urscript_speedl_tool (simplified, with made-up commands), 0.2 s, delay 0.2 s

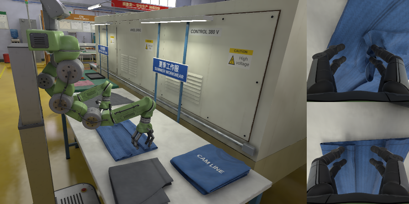R -36 627 1012, -9 99 -6, -85 -11 -52, 62, tips 19 -39 146, 18 39 146, -18 39 146, -18 -39 146. L -337 628 1339, -7 99 -14, 44 15 88, 63, tips 18 39 147, 18 -39 147, -18 -39 147, -18 39 147. Base. Camera 667, 2 33 94, 100 -5 0

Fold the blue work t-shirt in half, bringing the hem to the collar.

right: speedl(in_tool([-0.005, 0.033, -0.033, 0.18, -0.03, -0.01]), a=5)
right: rq_move(129)
right: set_thumb([0.000, 0.000, 0.000])
right: set_index([0.000, 0.000, 0.000])
right: set_middle([0.000, 0.000, 0.000])
right: set_ring([0.000, 0.000, 0.000])
left: speedl(in_tool([-0.005, -0.048, -0.024, -0.30, 0.02, 0.00]), a=5)
left: rq_move(128)
left: set_thumb([0.000, 0.000, 0.000])
left: set_index([0.000, 0.000, 0.000])
left: set_middle([0.000, 0.000, 0.000])
left: set_ring([0.000, 0.000, 0.000])
set_base([0.000, 0.000, 0.00])
